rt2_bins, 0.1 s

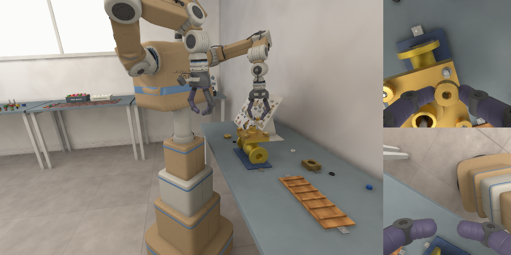R 326 -248 316, 0 0 -100, -97 23 0, 18, tips 0 -18 131, 0 17 131. L 376 166 203, 3 1 -100, 86 52 3, 19, tips 0 18 145, 0 -18 145. Base. Camera 724 -770 504, -61 72 -34, 77 63 -5

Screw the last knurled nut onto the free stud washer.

0 128 128 128 128 128 128 218 128 128 128 128 128 128 128 128 126 127 131 132 245 128 128 128 128 128 128 128 128 128
